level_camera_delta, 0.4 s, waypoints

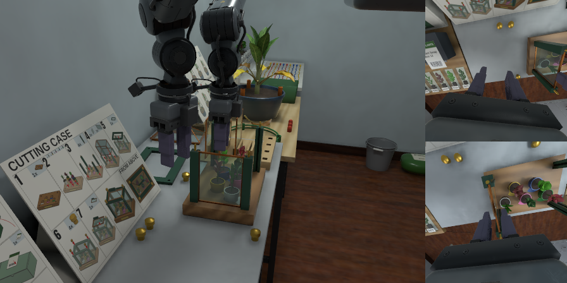R 32 363 876, 0 100 0, 24 0 97, 24. L -68 324 708, 0 100 0, 55 0 83, 42. Base. Camera 571, 1 38 93, 100 -3 0

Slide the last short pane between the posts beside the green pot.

R514476577500528500500 L500500500 B500500500
